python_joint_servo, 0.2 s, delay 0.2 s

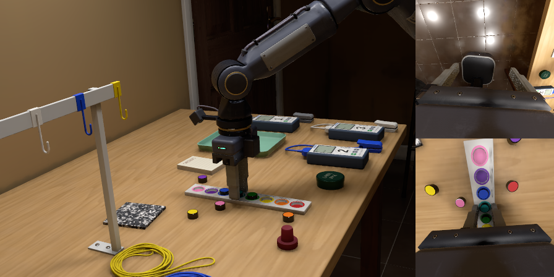R joints 24 49 -28 59 6 62 39, 496 -564 22, 0 0 -100, -99 -14 0, 27. L joints -43 44 -8 62 -11 87 38, 478 -57 264, 0 0 -100, 0 -100 0, 110. Torso joints 470. Camera 1248 -29 429, -74 -60 -31, -61 79 -7
right.servo_j([0.422, 0.852, -0.480, 1.035, 0.104, 1.077, 0.679])
right.gripper.move(0.027)
left.servo_j([-0.744, 0.761, -0.132, 1.080, -0.189, 1.518, 0.669])
left.gripper.move(0.110)
torso.move(0.470)

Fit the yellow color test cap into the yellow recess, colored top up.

right.servo_j([0.416, 0.837, -0.483, 1.034, 0.101, 1.093, 0.682])
right.gripper.move(0.032)
left.servo_j([-0.744, 0.760, -0.132, 1.081, -0.189, 1.518, 0.669])
